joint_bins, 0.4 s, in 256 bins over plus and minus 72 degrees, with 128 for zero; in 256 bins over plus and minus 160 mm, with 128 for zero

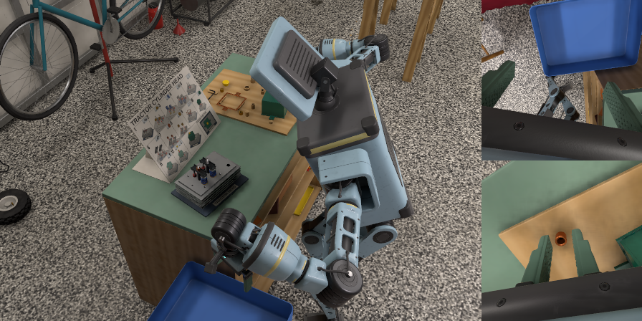R joints 111 135 -106 125 82 -73 -152, 127 -586 35, 0 0 -100, 61 79 0, 26. L joints 95 87 -46 107 97 -114 65, 374 511 257, 0 0 -100, 70 -72 0, 110. Torso joints 426. Base. Camera 277 1221 1399, 6 -71 -70, -100 -5 -4

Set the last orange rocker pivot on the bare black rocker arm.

128 128 127 128 127 129 128 60 128 128 128 128 128 128 128 255 128 128 128 128
